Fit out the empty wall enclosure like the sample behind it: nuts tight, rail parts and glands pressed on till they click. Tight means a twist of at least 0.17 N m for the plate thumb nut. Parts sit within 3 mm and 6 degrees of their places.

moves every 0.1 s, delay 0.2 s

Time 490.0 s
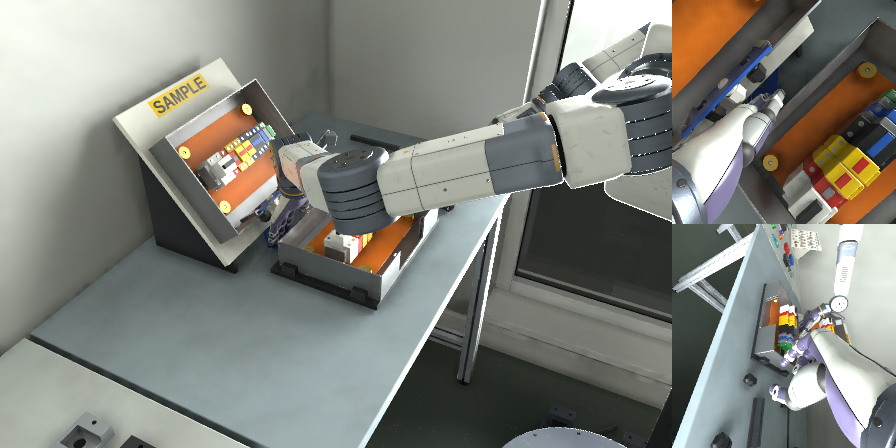C536 R582674546455585526430484431017t515524624i515569626m507543574r490541566l478539559e689607584 L491697512548586483564452440029t556396574i527356596m506348604r482358601l461379588e507617431

L501503505500494504500m499498499r499498498
L501503505501494504500r500498498
L501503505501494504500r501498498
L501504504502494504500
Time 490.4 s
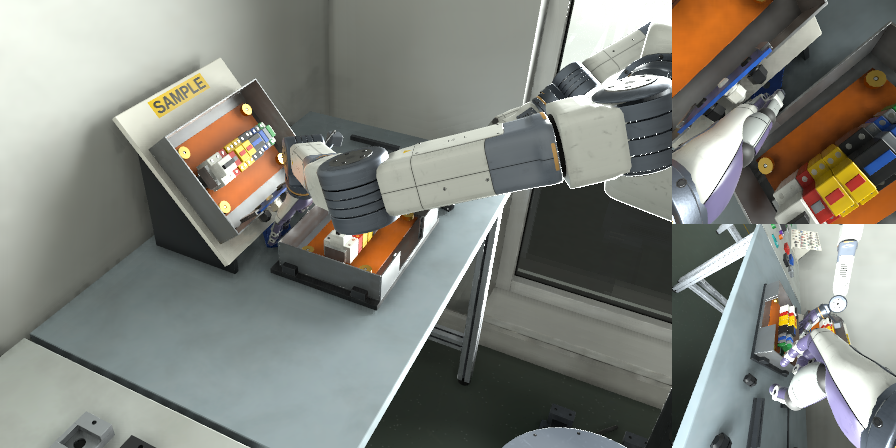C536 R582674546455585526430484431017t515524624i515569626m507543574r490541566l478539559e689607584 L491699514543589487572457446030t556396574i527356596m505347602r481357599l461379588e507617431

L501504505502494504500m500499498e500499501
L500504504502494504500e499498503
L500503505502494504500m500500499l500501501e500500502
L500503504501494503500m500501501l499498497
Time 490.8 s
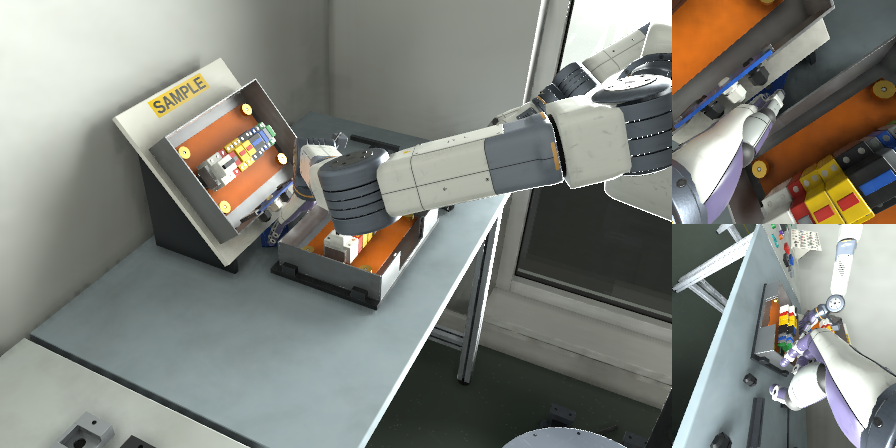C536 R582674546455585526430484431017t515524624i515569626m507543574r490541566l478539559e689607584 L491700516539592492579462451030t556396574i527356596m505346602r482355598l461379588e507617431

Lm500501501
hold
hold
hold
